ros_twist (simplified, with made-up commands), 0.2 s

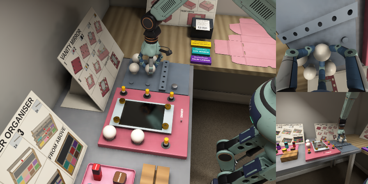R 516 -189 49, 0 0 -100, 76 65 0, 43, tips 0 -29 146, 26 15 146, -25 14 146. Base. Camera 407 822 841, 12 -72 -68, -99 -17 1

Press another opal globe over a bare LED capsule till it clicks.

twist: {linear: {x: -0.013, y: 0.045, z: 0.117}, angular: {x: 0.00, y: 0.00, z: 0.00}}
gripper: {position: 0.027}
thumb: {thumb_x: 0.000, thumb_y: 0.012, thumb_z: -0.007}
index: {index_x: -0.017, index_y: -0.009, index_z: -0.011}
middle: {middle_x: 0.014, middle_y: -0.008, middle_z: -0.013}
cmd_vel: {linear: {x: 0.000, y: 0.000}, angular: {z: 0.00}}
